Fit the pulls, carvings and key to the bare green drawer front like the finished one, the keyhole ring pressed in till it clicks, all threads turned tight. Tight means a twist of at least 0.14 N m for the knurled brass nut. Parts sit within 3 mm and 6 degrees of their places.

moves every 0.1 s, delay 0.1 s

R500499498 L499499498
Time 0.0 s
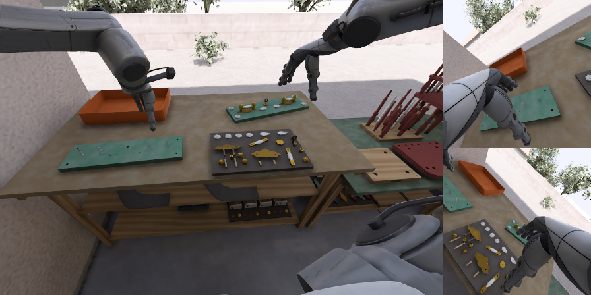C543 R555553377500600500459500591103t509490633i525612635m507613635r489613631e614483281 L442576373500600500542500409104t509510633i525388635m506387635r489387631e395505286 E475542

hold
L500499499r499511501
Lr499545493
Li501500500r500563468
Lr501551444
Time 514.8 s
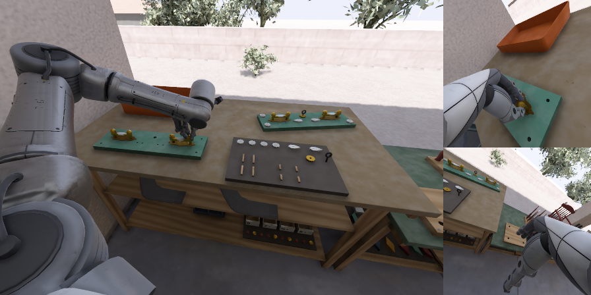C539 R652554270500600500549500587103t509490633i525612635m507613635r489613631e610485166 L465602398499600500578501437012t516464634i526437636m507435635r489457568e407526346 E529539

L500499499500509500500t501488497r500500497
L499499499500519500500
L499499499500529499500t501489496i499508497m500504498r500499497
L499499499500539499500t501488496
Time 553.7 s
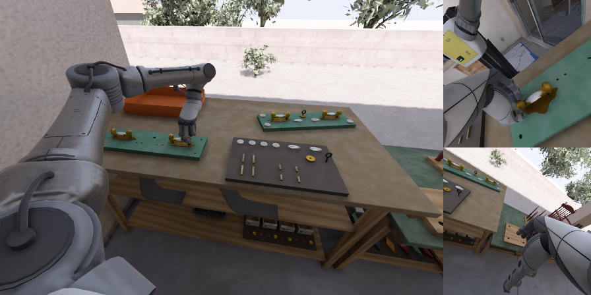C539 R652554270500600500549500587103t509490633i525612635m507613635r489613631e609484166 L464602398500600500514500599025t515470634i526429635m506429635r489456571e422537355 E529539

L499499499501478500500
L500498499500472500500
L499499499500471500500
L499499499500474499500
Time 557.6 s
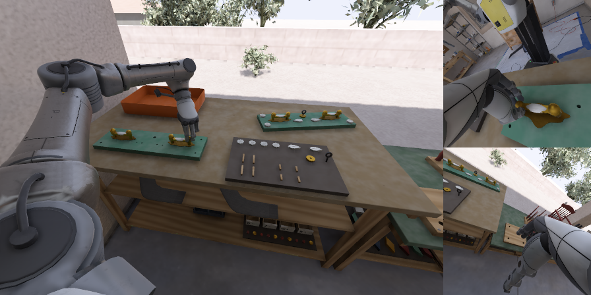C539 R652554270500600500549500587103t509490633i525612635m507613635r489613631e610484166 L464602397499600500455500589012t516465634i526437636m506436634r489456564e412535351 E529539

L500499499500518500500t501479493
L500499499500526500500t501479493r500499498
L500499499500529500500t501478492i497514495
L500499499500530500500t502476491i497515494m500510496r500499499e519502507
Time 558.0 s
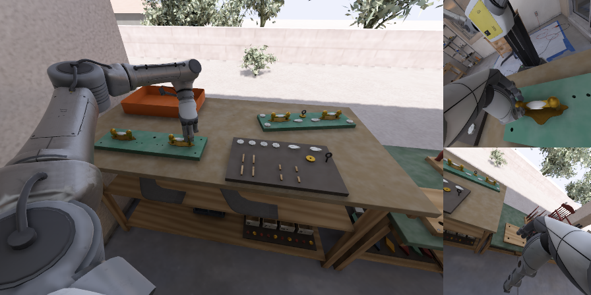C539 R652554270500600500549500587103t509490633i525612635m507613635r489613631e609484166 L464603397500600500481500598011t516464634i526437636m506438634r489454561e418536353 E529539

L499499499500530500500t502473489i496517493m500511495
L499498499500524500500t502472488i496518492
Lt502472488i496519492
L498498498501503501500t502472489
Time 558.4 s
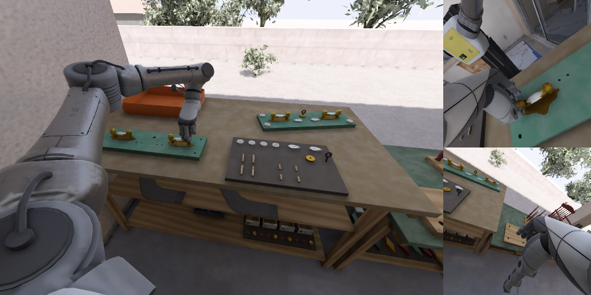C539 R652554270500600500549500587103t509490633i525612635m507613635r489613631e609484166 L464602397501600500518500598010t516463634i526435636m506439634r489454560e422536355 E529539

Lt502472489i496520492m500508496
L497498499t502472488
L497499499500500500500t502472488
L499499499t502472488
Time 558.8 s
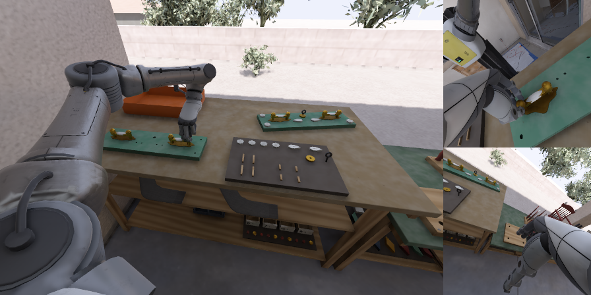C539 R652554270500600500549500587103t509490633i525612635m507613635r489613631e609484166 L464602397500600500519500598010t516464634i526436636m506440634r489454560e422536355 E529539

Lt501472488
Lt501472488
Lt501472488
L499499499t501472488
Lt501472488
Lt501472488
Lt501472488
Lt501472488
Lt501472488i496521491m500507496
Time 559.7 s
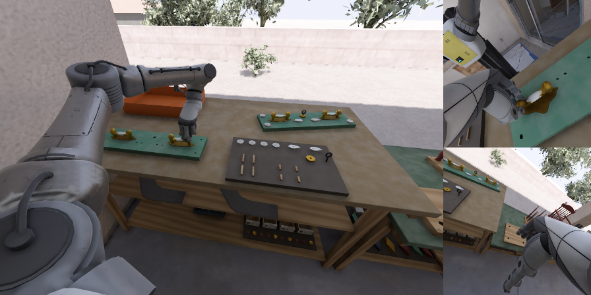C539 R652554270500600500549500587103t509490633i525612635m507613635r489613631e609484166 L465602397500600500519500598010t516463634i526436636m506440634r489454560e422536355 E529539

Lt501472488
Lt501472488
Lt500477491i494516494m500506497
Lt500491497i497506498m500502499
Lt500501500i500499500m500499500
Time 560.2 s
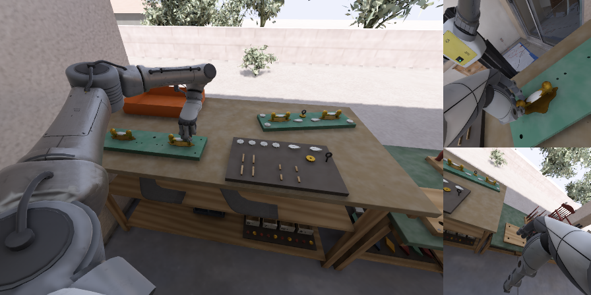C539 R652554270500600500549500587103t509490633i525612635m507613635r489613631e609484166 L465603397500600500519500598010t516463634i528436636m506439634r489454560e422536355 E529539

L500499499
Li500499500m500499500
Lt500500499m500499500
Lt500502500i500498500m500497500
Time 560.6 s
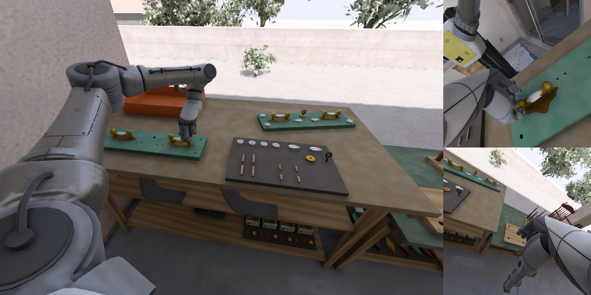C539 R652554270500600500549500587103t509490633i525612635m507613635r489613631e609484166 L465602398500600500519500598014t516466634i529434636m506438634r489454560e422536355 E529539

Lt499505500i500493499m500492500r500501503
Li498494499m501491501r500501506
Lt500502500i498497499m501494501r500501506
Li498500500m501498501r500501506
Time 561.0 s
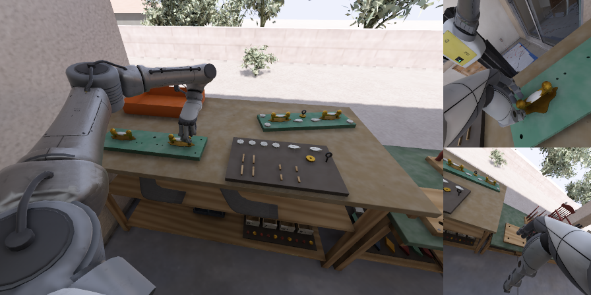C539 R652554270500600500549500587103t509490633i525612635m507613635r489613631e609484166 L465603398500600500519500598025t515470634i527428635m507429635r489455565e423536355 E529539

Lr500501505
L499499499500499500500m500501500r500501504
L498498499500496500500t500500501i499501500
L498498499500491500500
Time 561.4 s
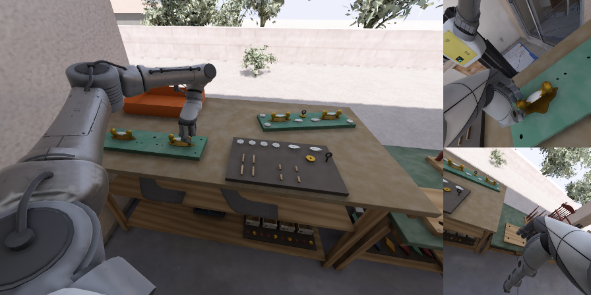C539 R652554270500600500549500587103t509490633i525612635m507613635r489613631e609484166 L465602398500600500517500599025t515470634i526429635m507429635r489456571e422536355 E529539

L498498499500483500500
L499499499500475499500
L499499500500471499500
L499499499500471500500e486495493
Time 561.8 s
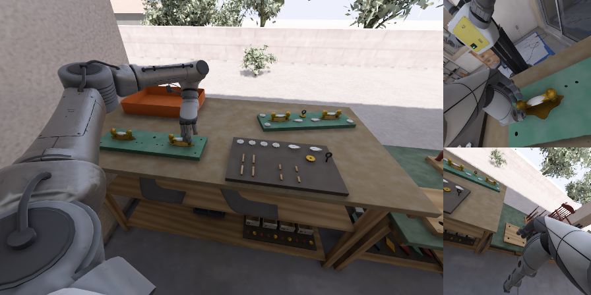C539 R652554270500600500549500587103t509490633i525612635m507613635r489613631e609484166 L464602398500600500484500599024t515470635i525430635m507430635r489456571e418536353 E529539

L499500499500476500500
L499500499500483499500
L499500500500489499500
L499499500500493500500
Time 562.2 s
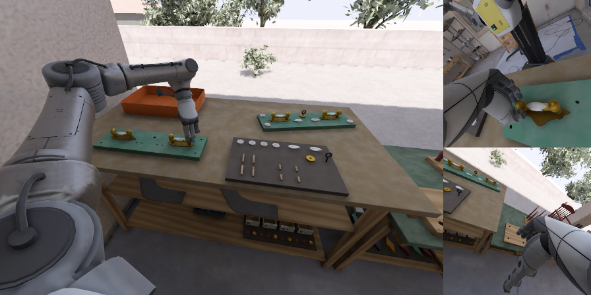C539 R652554270500600500549500587103t509490633i525612635m507613635r489613631e610484166 L464602398500600500457500590024t515470635i525430635m507430635r489456571e413535351 E529539

L500499499
hold
hold
hold
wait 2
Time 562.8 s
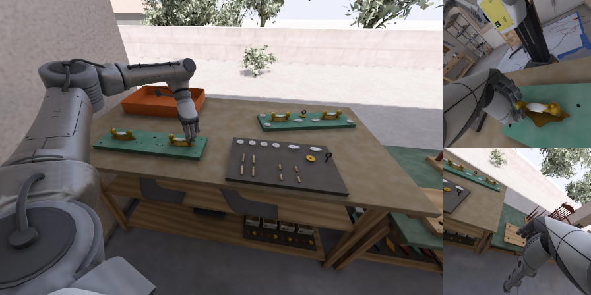C539 R652554270500600500549500587103t509490633i525612635m507613635r489613631e610484166 L464602398500600500455500589024t515470635i525430635m507430635r489456571e412535351 E529539

hold
hold
L500499498
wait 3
Lt501496500i500502500m500503500
Lt501494500i500504500m500505500
Lt501494500i500504500
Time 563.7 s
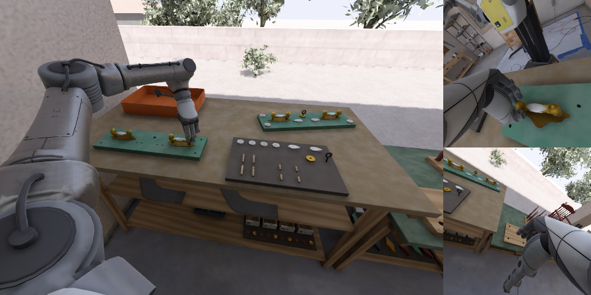C539 R652554270500600500549500587103t509490633i525612635m507613635r489613631e610484166 L464602398500600500455500589021t516468635i525431635m507431635r489456571e412535351 E529539

Lt500499500i500504500m500505500
Li500504500m500505500
Li500502500m500499500
Lt502486496i499504499m499504498r500500499
Lt503474491i498509497m499510495r500500497
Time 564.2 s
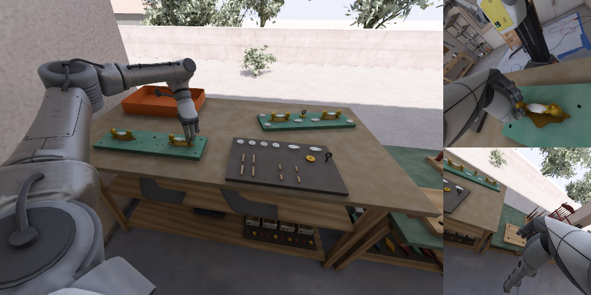C539 R652554270500600500549500587103t509490633i525612635m507613635r489613631e610484166 L464602398500600500455500589015t516466635i525435636m507435635r489456571e412535351 E529539

Lt504467486i498514494m499515493
L500499498t503469487r500500497
Lt503469487i498514494r500500497
Lt503469487r500500497
Lt503469487r500500497
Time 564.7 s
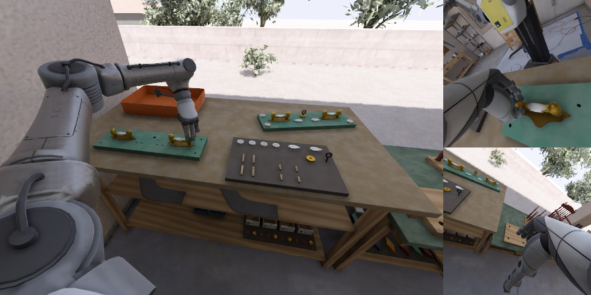C539 R652554270500600500549500587103t509490633i525612635m507613635r489613631e609484166 L464603398500600500455500589011t516464634i526436635m506437635r489456566e412535351 E529539

Lt503468487r500499497
Lt503468487r500499497
Lt503468487r500499497
L499499498500506500500t503469487r500499498
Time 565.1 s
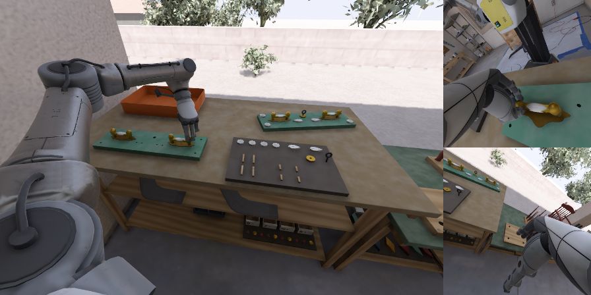C539 R652554270500600500549500587103t509490633i525612635m507613635r489613631e609484166 L464603398500600500455500589011t516464634i526436635m506437635r489455562e412535351 E529539

L499499498500518500500t503469487
L500499498500527500500t503469487r499499499
L500499498500530500500t503469487m500512494
L499498498500530500500t503470487i497515494e518502507
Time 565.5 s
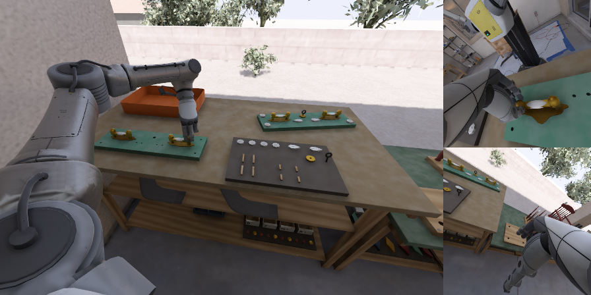C539 R652554270500600500549500587103t509490633i525612635m507613635r489613631e609484166 L464603397500600500482500598010t516463634i526435635m506438634r489454560e418537353 E529539

L499498499500530500500t502470487i497516494
L499498499500523501500t502471488
L499498499500511501500t502472488
Lt502472488i496518493
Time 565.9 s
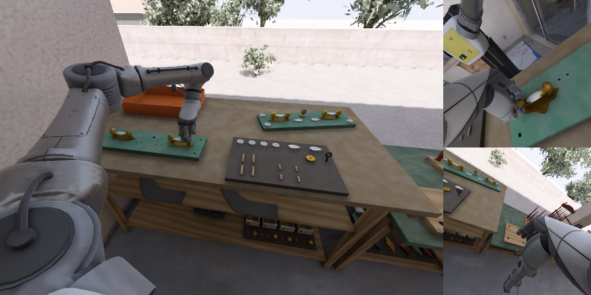C539 R652554270500600500549500587103t509490633i525612635m507613635r489613631e609484166 L464602397500600500518500598009t517461634i527434635m506438635r488454560e422537355 E529539

Lt502472488
Lt502472488
Lt501486495i498509497m500506497
Lt500500499i500501500m500501500
Lt500501500i500499500m500499500
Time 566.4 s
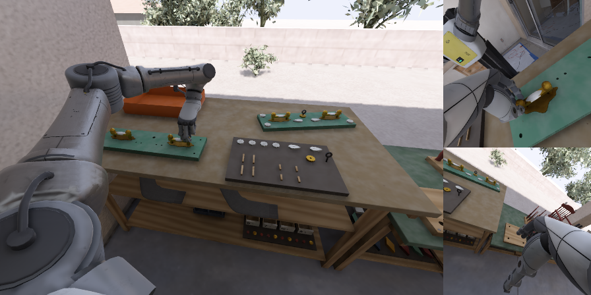C539 R652554270500600500549500587103t509490633i525612635m507613635r489613631e609484166 L464602397500600499519501598011t517462634i527433635m506437635r488454560e422537355 E529539

Lm500499500
Lt500499500i500499500m500499500
Lt500500499m500499500
Lt499504500i500496500m500495500r500500501
Lt499509500i499493500m501491500r500502505
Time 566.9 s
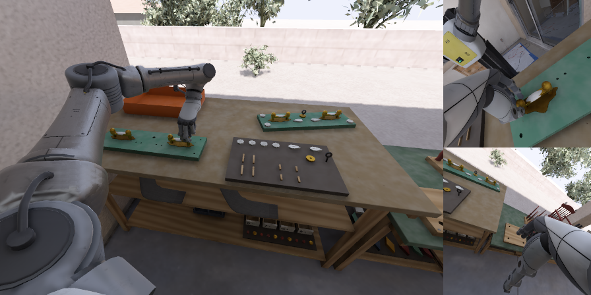C539 R652554270500600500549500587103t509490633i525612635m507613635r489613631e609484166 L464602397500600500519500598016t516465634i527430636m506434635r488454560e422537355 E529539

Li499495500r501501506
Lt499503500i499499500m501497500r501501506
L499498499i499502500r500501506
L499495499e504492500
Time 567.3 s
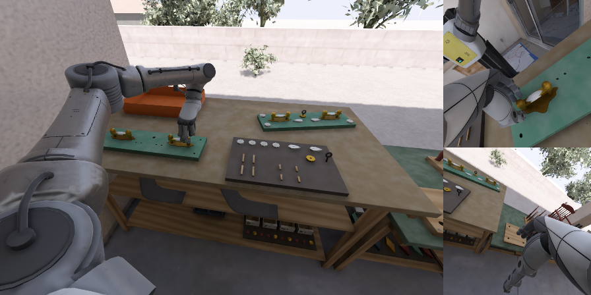C539 R652554270500600500549500587103t509490633i525612635m507613635r489613631e609484166 L464602397500600500519500598028t515471634i526426636m507428635r489456568e422537355 E529539

L500489499r500501503e505487499
L500483499e504487499
L500481498
L500482499
